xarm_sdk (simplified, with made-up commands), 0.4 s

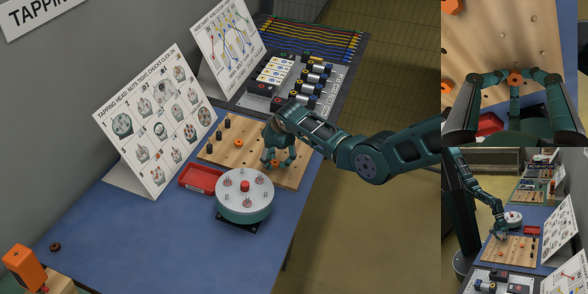R 584 92 18, 0 0 -100, -99 16 0, 25, tips 0 -21 152, 19 11 153, -17 10 153. Base. Camera -139 527 846, 69 -25 -68, -34 -94 -1
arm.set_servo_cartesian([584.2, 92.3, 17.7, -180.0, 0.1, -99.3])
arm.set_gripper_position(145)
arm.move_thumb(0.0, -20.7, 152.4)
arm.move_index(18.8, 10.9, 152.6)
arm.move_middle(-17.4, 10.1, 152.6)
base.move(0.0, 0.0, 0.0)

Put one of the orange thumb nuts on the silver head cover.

arm.set_servo_cartesian([584.4, 92.4, 29.1, -180.0, 0.1, -97.3])
arm.set_gripper_position(54)
arm.move_thumb(0.0, -11.2, 148.2)
arm.move_index(7.5, 4.3, 147.1)
arm.move_middle(-5.1, 3.4, 146.5)
